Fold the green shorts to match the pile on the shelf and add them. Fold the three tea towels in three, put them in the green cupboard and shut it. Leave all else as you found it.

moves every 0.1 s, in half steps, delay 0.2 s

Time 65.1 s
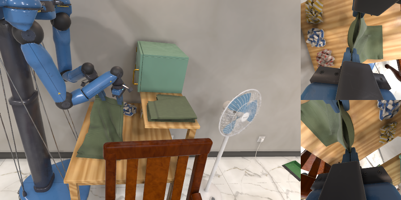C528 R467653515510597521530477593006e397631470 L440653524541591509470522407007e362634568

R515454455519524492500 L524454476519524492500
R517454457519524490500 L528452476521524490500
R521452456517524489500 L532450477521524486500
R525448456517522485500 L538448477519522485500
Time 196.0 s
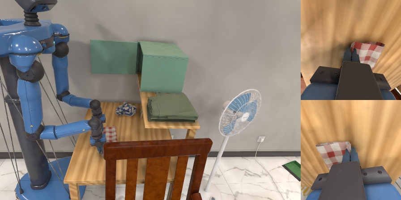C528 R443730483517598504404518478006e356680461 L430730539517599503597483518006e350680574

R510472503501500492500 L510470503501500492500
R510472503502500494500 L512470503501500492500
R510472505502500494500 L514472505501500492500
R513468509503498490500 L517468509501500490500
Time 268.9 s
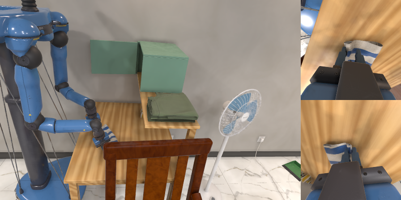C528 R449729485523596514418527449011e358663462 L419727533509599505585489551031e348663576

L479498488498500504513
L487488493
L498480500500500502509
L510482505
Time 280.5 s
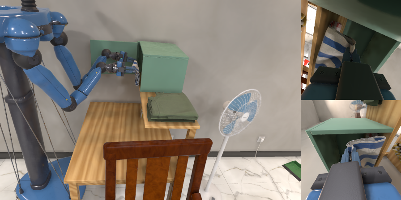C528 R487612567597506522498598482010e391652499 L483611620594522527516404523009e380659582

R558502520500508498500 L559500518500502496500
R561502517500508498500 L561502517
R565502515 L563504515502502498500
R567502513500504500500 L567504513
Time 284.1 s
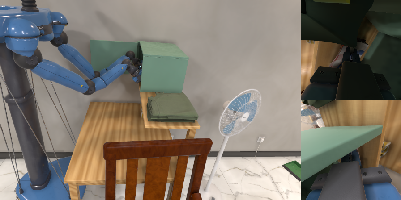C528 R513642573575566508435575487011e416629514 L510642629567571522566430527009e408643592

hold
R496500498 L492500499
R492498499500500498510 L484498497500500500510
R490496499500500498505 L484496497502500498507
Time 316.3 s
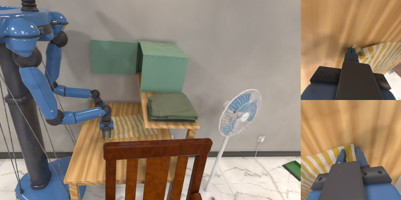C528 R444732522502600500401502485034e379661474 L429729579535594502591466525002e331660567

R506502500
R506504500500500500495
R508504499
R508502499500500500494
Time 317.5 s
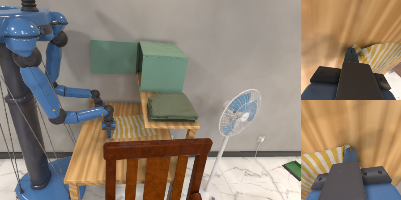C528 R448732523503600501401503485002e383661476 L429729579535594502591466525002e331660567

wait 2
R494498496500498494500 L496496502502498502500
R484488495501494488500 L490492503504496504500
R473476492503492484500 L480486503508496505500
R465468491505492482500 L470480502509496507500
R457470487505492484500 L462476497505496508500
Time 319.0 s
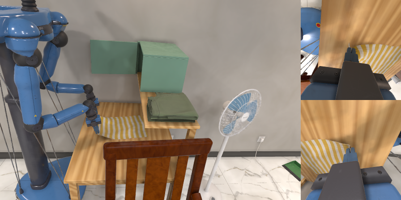C528 R427718517521598506406522474002e359662456 L410718576522597506594477527002e317655569

R461460489497500510500 L459460489495500514500
R463458489497500512500 L461458489495500514500
R465456489495500514500 L465456489495500514500
R467452490495500514500 L467452490495500516500
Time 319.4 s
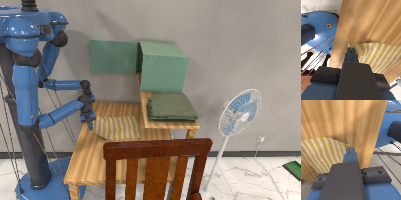C528 R417709514515599505405516473002e356662452 L400709573512599503595487527002e313653570

R471452492495500514500 L471452492497500516500
R479462494495500512500 L479462494497500514500
R486476497497500510500 L486472497497500510500
R492488499 L492486499
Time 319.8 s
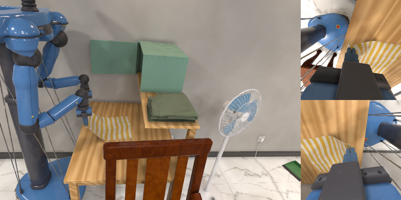C528 R409697512503600501404504472002e357662454 L392698571500600500596500527001e314653571

hold
hold
hold
hold
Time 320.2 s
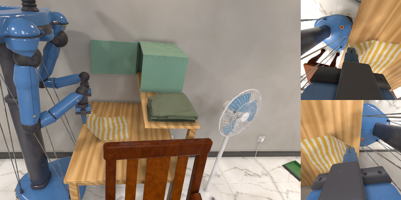C528 R408695512500600500404500472002e358662454 L391695571497600499596503527001e315654570

hold
L500498500
R502500500 L502500500498500500500
R510502499 L512504501494500500500
R520506499500502500500 L524508502490502499500
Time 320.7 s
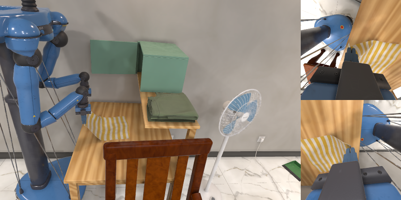C528 R408695512500600500404500472002e358662455 L391695571497600498596504527001e315654570

R530508498498504502500 L538510501486504497500
R538512497498506502500 L546514503482504497500
R542518501498504502500 L547518507480504500500
R540522505498502504500 L545520509482502499500
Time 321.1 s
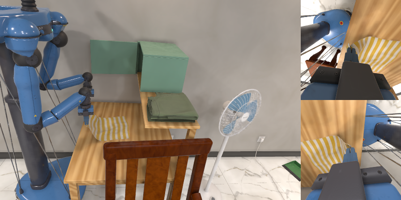C528 R414697511499600500403499475002e360663458 L399697571498599488597505525001e323657565

R539524507498500506500 L543522509484502499500
R539526509498500506500 L539526511484502501500
R539528509496500506500 L537528511488502503500
R537530507497500508500 L535528509490502505500
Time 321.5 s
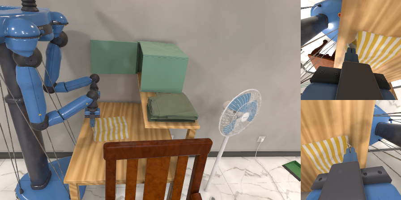C528 R423703513494600499403494476002e366663464 L408703573497597474597509522001e335661564

R535532507499500510500 L535530509492502507500
R533532508499500508500 L535532509494502506500
R533532508497500508500 L533532510494502506500
R533534508497500508500 L531532508496502506500
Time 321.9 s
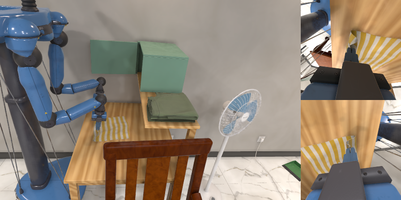C528 R430709515488599497404488476002e372663469 L415709575493595468597514520001e343662567

R533534508497500508500 L533534510498502506500
R533534508497500508500 L533534510498502506500
R533536508499500508500 L531534508499502508500
R531536506499500508500 L531534508499502508500
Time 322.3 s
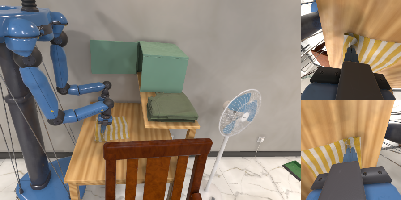C528 R438718517480598495405479476002e383660475 L424718577487593465596520517001e356663571

R529538506496500506500 L531534508498502506500
R527536506496500506500 L527534508498502504500
R520528504498500504500 L519528507500502502500
R512520503500500502500 L510518505
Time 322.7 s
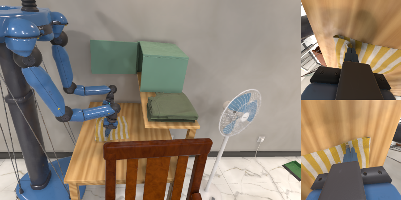C528 R445726518474596493407473477002e393657481 L430726578481591464595526515001e366662574

R504510500 L504508502
L500500500500500500500
L500498500
hold
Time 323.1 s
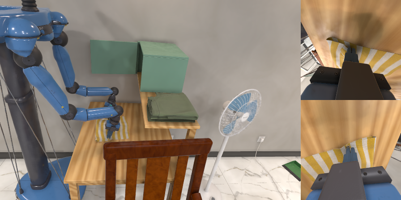C528 R447729519473596493407472477002e396656482 L432728579481591464595526515001e368662575

R498498498 L500496500
R492486497500500498500 L494484498502500498500
R486472495501500492500 L486472497502498496500
R479456494503500488500 L478458496501496492500
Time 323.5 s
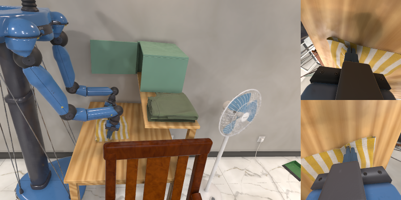C528 R446728519473596494407473477002e395656482 L432728579481592464595526515001e368662575

R471446492503500486500 L473448494503496490500
R465448491501500486500 L467446492503498492500
R463452491501500488500 L463450491505498492500
R461454491503500490500 L459454491507498491500
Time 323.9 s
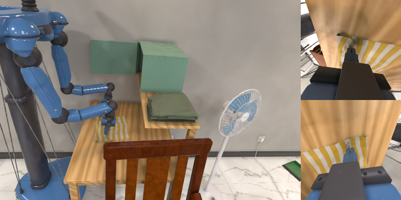C528 R440717517484599496404484476002e383661475 L426716577489593466597518518001e357663571

R457458489503500488500 L457458489508498493500
R455460487503500488500 L455460487508496493500
R451464486501500490500 L451464488509496491500
R447470486501500490500 L447470488512498493500
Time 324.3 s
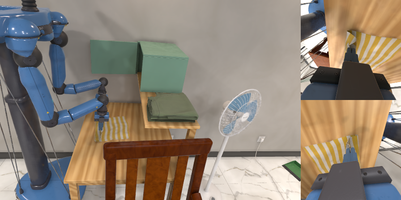C528 R432709515493600498403492476002e375662470 L418708575495596471597512521001e347663568

R445478486503500490500 L445476488514498495500
R443488484503500490500 L443486486516498495500
R441496484501500490500 L441496484518500497500
R441504484501500490500 L441506484518500499500
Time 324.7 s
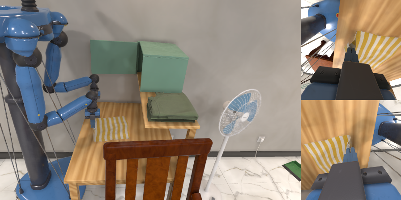C528 R420702512501600501403501476002e363663462 L406701572501598480597504524001e332660564

R443514486501500492500 L443516486518498497500
R445526486502500494500 L445526488518498497500
R451536488502500496500 L449534488516500499500
R459544489502500496500 L457542489510500499500
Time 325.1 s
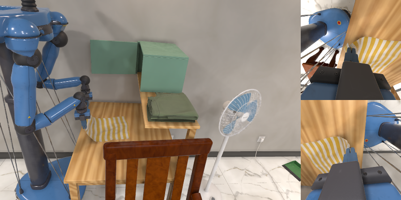C528 R407704509508600502403508476002e353661449 L393704569503600495597498525001e314653567

R465546491502500494500 L467546492504500498500
R475540494 L477540494
R486528495502500498500 L486528495500500498500
hold
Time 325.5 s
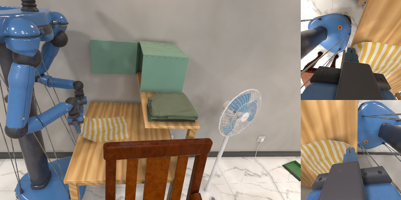C528 R398715507512599503404513476002e350657437 L384714567504600501597496524001e303646580

L498502500
R500500500
hold
hold
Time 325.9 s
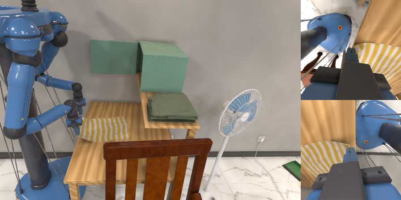C528 R397716506513599503404513476002e349657435 L383716566505600501597495524001e302645581

hold
R508492501 L506492502502500502500
R516484505498500502500 L514484503504500504500
R527476506496500506500 L524476504506500504500
R535470507496500506500 L531470506506500506500
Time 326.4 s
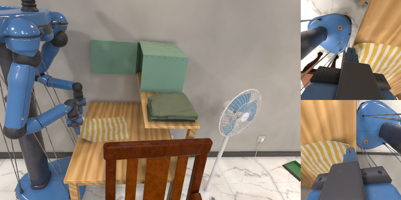C528 R398715507512599503404513476002e349657436 L384714567504600502597496524001e303646581

R539472509499500508500 L537470509507502510500
R539478509499500508500 L541476509507502510500
R541484509497500508500 L543482509505502510500
R543488509497500508500 L545486511505504510500
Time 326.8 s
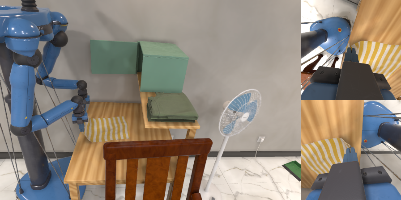C528 R406710508506600502403507476002e351660445 L391708568499600506597500523001e311651579

R543492511497500508500 L547490511505504508500
R543498511497500508500 L547496511505506508500
R543502511497500508500 L547502513503508508500
R543506509499500508500 L547506511503510508500
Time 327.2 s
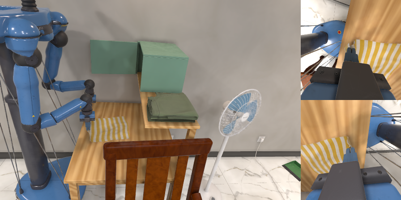C528 R417707511499600499403499476002e360663458 L402706571491599510598506520001e329659574

R543512509499500508500 L545512511502510506500
R541516509497500508500 L543516511500510506500
R539520509497500510500 L541520509498510506500
R537524509499500510500 L539526509499510508500
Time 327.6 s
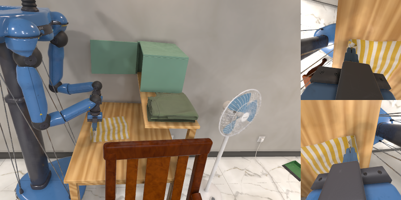C528 R425709513493600498403492476002e366663464 L411708573487598512598511514001e338661572

R533526510499500508500 L537530509499512508500
R533528508497500508500 L537530509499512508500
R533530508497500508500 L535530507499510508500
R533530508499500508500 L533532508499510508500
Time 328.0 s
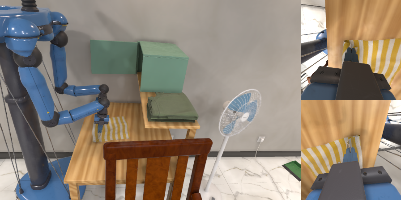C528 R433715515485599496404485476002e375662470 L420714575482598512598518505001e349663571

R531530508499500508500 L533532510496510506500
R531530508499500508500 L535532509496510506500
R533530508498500506500 L533534508498508506500
R531530508498500506500 L531532508498506504500
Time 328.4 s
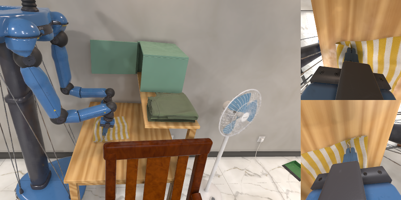C528 R441723517477597494406476476002e387659477 L428722577476596512597524496001e363663571

R525524506498500506500 L527526508498504504500
R518516505498500504500 L518518505498504502500
R508508501 L508508501
hold
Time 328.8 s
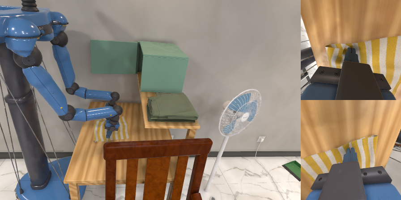C528 R446728518473596493407472477002e394657481 L434728578473596512596528493001e370662571

hold
L498500500
hold
hold
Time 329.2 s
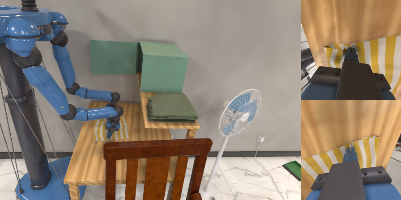C528 R447729518473596493407472477002e396656482 L434728578474596511596527492001e371662571

R502500500500500498512 L500500500500498498512
R506498502501500492500 L502498502495494490500
R510498503505500484526 L504496506491490483526
R512500503506500475500 L509496507490486477500
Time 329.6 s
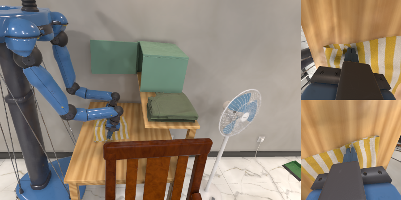C528 R447729518474596493406473477003e396656482 L435729578475596510596526493001e370662571

R514502505508500471509 L513498509490484475518
R523502506506500473500 L519496511494482476500
R533502510504500480500 L523494510496478478500
R545500513503500490500 L525484510499476486500
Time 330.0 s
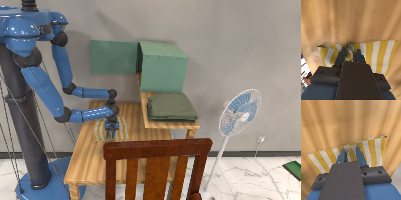C528 R450729519493600498403492476032e389659478 L437728580492600501600508503033e364663572

R549500512 L519476509500476496500
R533500508 L510484505500486500500
L502496502500496500503
hold
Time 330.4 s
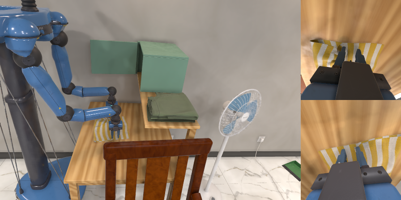C528 R460729522499600500403499476032e392657480 L442724582500600500598500520033e362663572

hold
hold
hold
L502500500
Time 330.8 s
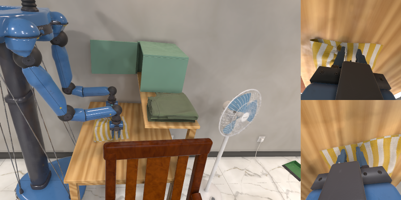C528 R460729522499600500403499476032e393657480 L442724582500600500598500521036e363663572

hold
hold
hold
R508496503 L512498503500498500500
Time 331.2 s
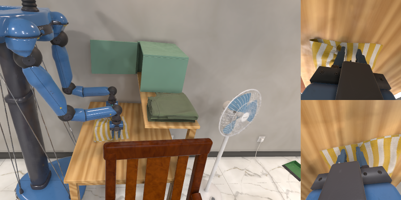C528 R460730522499600500403499476032e393657480 L442724582500600500598500521036e363663572

R521492506500502500504 L527500506500494500503
R535490511500504500500 L541500509500492500500
R543490515500504500507 L551502510500492500504
R547490516500504500500 L557504512500494500500
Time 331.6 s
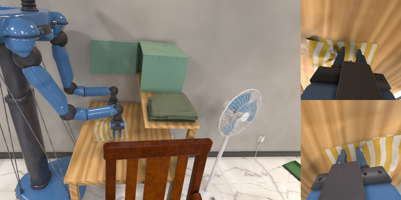C528 R463728523499600500403499477032e395656482 L446724583500600500597500523036e366662572

R547494516500502500508 L557504514500496502500
R547498516500500502500 L555506514
R547500516 L551508512
R541500515498500502500 L541508511500500502500
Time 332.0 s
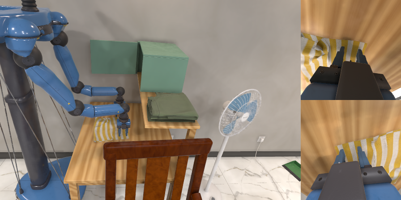C528 R474727526499600500402499479041e405651487 L458725586499600500596501527040e378660574

R529502510 L531508508
R512514505 L516516503
R500526500 L502524500
R498522500 L498520500
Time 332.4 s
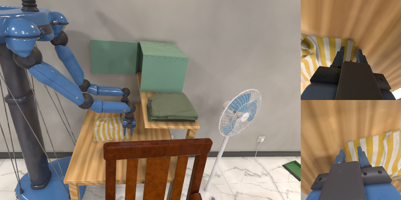C528 R482728529497600499402497479041e417641493 L467728588497600500596503527040e390656576

R500512500 L500512500
L500506500
R500504500
L500502500
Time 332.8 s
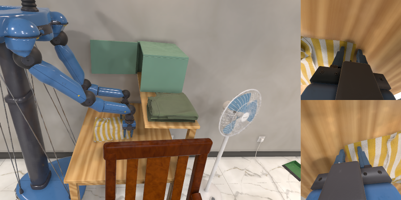C528 R481732529497600499402497479041e421638494 L467732588498600500596502527040e391655576

hold
R500504500500500500494 L500502500498500500494
hold
R498504500
hold
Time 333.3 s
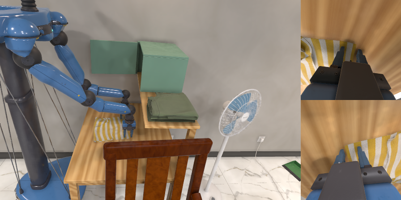C528 R481732529497600499402497479041e421637495 L467732588498600499596502527040e391655576

hold
L500502500
R500504500502500500490 L500502500500500500493
R496504498502500500490 L498502498
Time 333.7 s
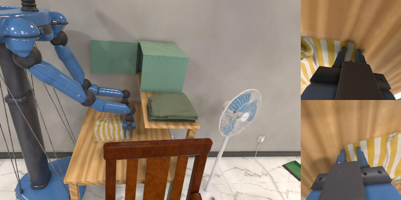C528 R481732529497600499402497479035e421637495 L467732588498600499596503527034e391655576

R494504496500500500494 L494502498500500500490
R492504497 L492502499500500500490
R492504497500500500493 L494502498500500500495
R490504497 L492502497
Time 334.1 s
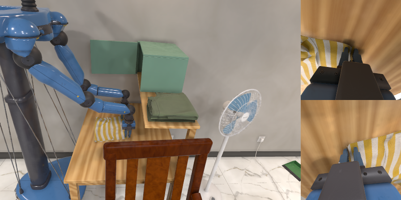C528 R481732529497600499402497479019e420639494 L465732588497600499596503527017e390656576

R490504497500500500495 L492502497500500500495
R488504497 L492502497
R490504497500500502500 L492502499500500500495
R490506497 L492502499500500500495
